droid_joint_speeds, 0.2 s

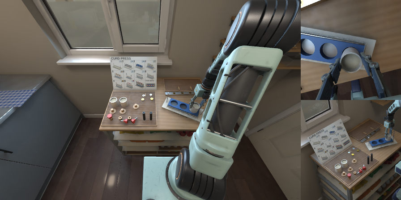R joints 19 29 -7 110 5 41 -28, 448 -193 980, 0 0 -100, -2 -100 0, 57. Torso joints 428. Base. Camera -2 135 1561, 65 0 -76, 1 -100 0

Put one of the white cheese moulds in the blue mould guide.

[0.01, 0.05, 0.01, 0.00, 0.01, -0.05, -0.01, 0.64, 0.000, 0.000, 0.000, 0.00]
